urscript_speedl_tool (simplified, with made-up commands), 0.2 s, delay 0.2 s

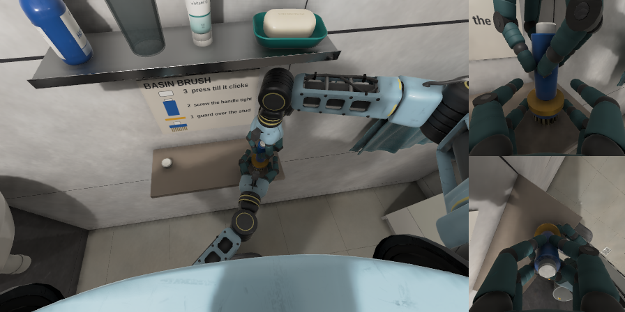R 83 503 324, -1 100 0, 66 1 -76, 2, tips 19 -8 130, 19 11 130, -19 11 130, -19 -10 130. L 84 559 317, 28 12 95, 96 0 -28, 70, tips 19 43 131, 19 -43 132, -19 -32 134, -19 29 132. Base. Camera 1504, 0 86 51, 100 0 0

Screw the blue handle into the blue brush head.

right: speedl(in_tool([0.000, -0.004, 0.001, 0.01, -0.01, 2.01]), a=5)
right: rq_move(255)
right: set_thumb([0.000, 0.000, 0.000])
right: set_index([0.000, 0.000, 0.000])
right: set_middle([0.000, 0.000, 0.000])
right: set_ring([0.000, 0.000, 0.000])
left: speedl(in_tool([0.000, 0.000, 0.000, 0.00, 0.00, 0.00]), a=5)
left: rq_move(95)
left: set_thumb([0.000, 0.000, 0.000])
left: set_index([0.000, 0.000, 0.000])
left: set_middle([0.000, 0.000, 0.000])
left: set_ring([0.000, 0.000, 0.000])
set_base([0.000, 0.000, 0.00])
